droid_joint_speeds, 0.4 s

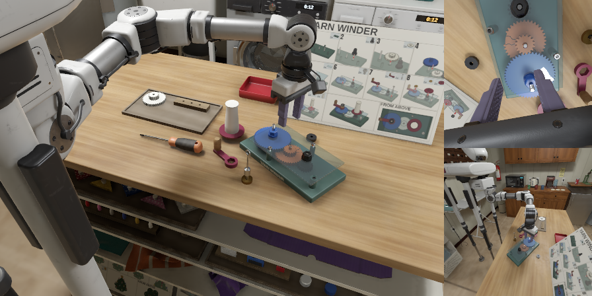R joints -9 94 89 90 87 91 36, 692 -328 946, 1 0 -100, -89 46 -1, 44. Torso joints 656. Base. Camera -60 -451 1470, 71 29 -64, 37 -93 -1

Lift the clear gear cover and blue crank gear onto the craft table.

[-0.12, -0.02, -0.02, 0.10, 0.00, 0.02, 1.88, 0.60, 0.000, 0.000, 0.000, 0.000]
